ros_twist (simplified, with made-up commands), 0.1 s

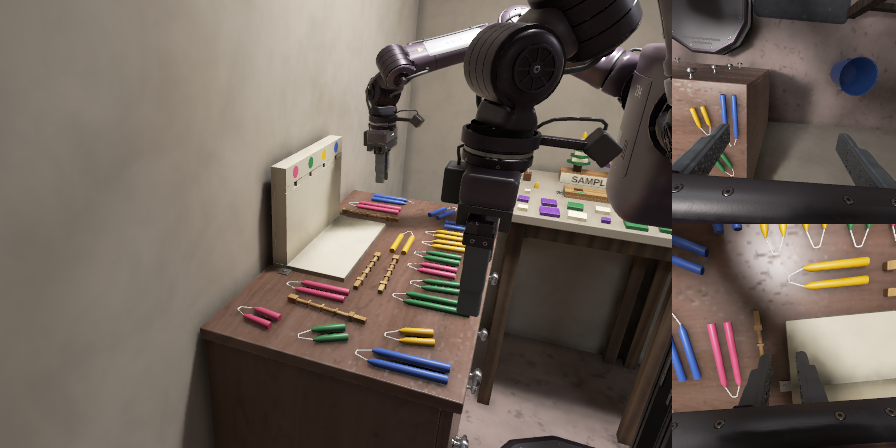R 615 -166 134, -6 4 -100, -1 100 4, 24. L 321 489 259, 0 0 -100, 0 100 0, 110. Base. Camera 301 953 501, 33 -86 -40, -93 -37 3

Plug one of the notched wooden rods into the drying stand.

right_twist: {linear: {x: 0.118, y: -0.108, z: -0.187}, angular: {x: 0.01, y: -0.10, z: -0.01}}
right_gripper: {position: 0.024}
left_twist: {linear: {x: 0.000, y: 0.000, z: 0.000}, angular: {x: 0.00, y: 0.00, z: 0.00}}
left_gripper: {position: 0.110}
cmd_vel: {linear: {x: 0.000, y: 0.000}, angular: {z: 0.00}}
